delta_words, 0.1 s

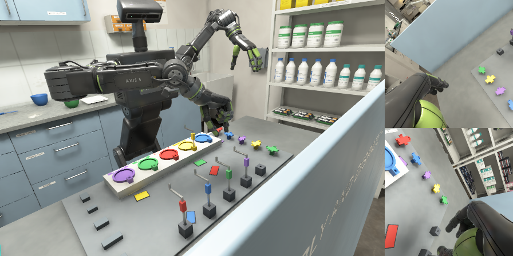R 73 261 589, 28 91 -31, 75 -1 66, 15, tips 15 26 124, 15 68 125, 7 43 74, -10 40 66, -22 39 60. L 211 123 920, 0 100 0, -67 0 75, 96, tips 15 12 123, 21 -106 124, 4 -106 125, -13 -107 122, -28 -104 102. Base. Camera 423, -2 39 92, 100 6 0

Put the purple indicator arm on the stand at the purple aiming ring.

R right 31 down 10 near 39 tipnear 1 tipright 1 open 1t500500500i500500500m499500500r500500500l500500500 L right 0 B500500500
